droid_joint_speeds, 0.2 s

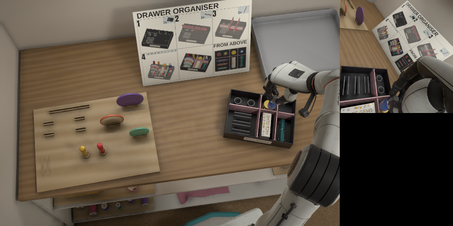R joints 52 15 109 29 61 -116, 481 -321 148, -1 0 -100, 94 34 -1, 5, tips 22 56 176, 31 85 179, 5 81 176, -14 57 94, -30 56 85. Torso joints 490. Base. Camera 55 246 1391, 38 -15 -91, -39 -92 -1

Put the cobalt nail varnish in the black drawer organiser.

[0.30, 0.38, -0.31, 0.02, 0.00, -0.09, 1.00, 0.000, 0.000, 0.000, 0.000, 0.000, 0.000, 0.000, 0.000, 0.000, 0.000, 0.000, 0.000, 0.000, 0.000, 0.000, 0.000, 0.000, 0.000, 0.00]
